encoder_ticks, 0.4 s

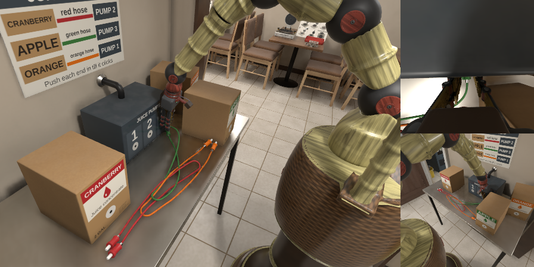R joints -15 42 26 77 -21 24 13, 728 145 69, 24 -9 -97, 32 -93 16, 33. Torso joints 362. Base. Camera 36 769 686, 51 -64 -58, -74 -67 9
1879,2529,2340,2921,1814,2323,2195,33,362,0,0,2048

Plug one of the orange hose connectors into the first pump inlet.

1874,2479,2352,2957,1805,2318,2233,33,362,0,0,2048
